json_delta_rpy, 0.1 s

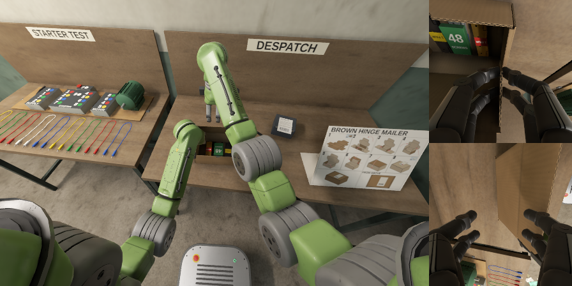R 637 30 1089, 21 -1 -98, -98 2 -21, 72, tips 18 -44 147, 18 44 147, -18 44 147, -18 -44 146. L 599 115 943, 57 2 -82, -5 100 -1, 0, tips 19 6 145, 18 -6 145, -18 -6 146, -18 6 145. Base. Camera 109 5 1558, 60 3 -80, 5 -100 0

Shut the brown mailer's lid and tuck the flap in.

{"right": {"position": {"x": -1.7, "y": 13.1, "z": -3.3}, "grip": 0.58}, "left": {"position": {"x": 0.3, "y": -0.7, "z": 1.1}, "rotation": {"roll": 0.0, "pitch": 0.9, "yaw": -0.1}}}
